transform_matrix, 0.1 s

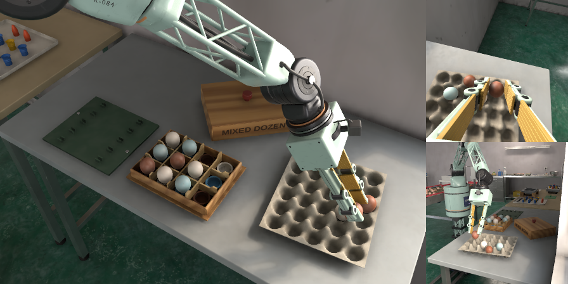R 753 -892 120, 7 -56 -82, -99 -12 -1, 39. Base. Camera 128 -903 876, 59 36 -72, 53 -85 1
matrix: 0.093 -0.993 0.073 0.753 -0.818 -0.118 -0.563 -0.892 0.567 -0.008 -0.823 0.120; gripper: 0.039
base: 0.000 0.000 0.000

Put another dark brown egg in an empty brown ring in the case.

matrix: 0.096 -0.994 0.060 0.756 -0.823 -0.113 -0.557 -0.834 0.560 0.004 -0.828 0.127; gripper: 0.034
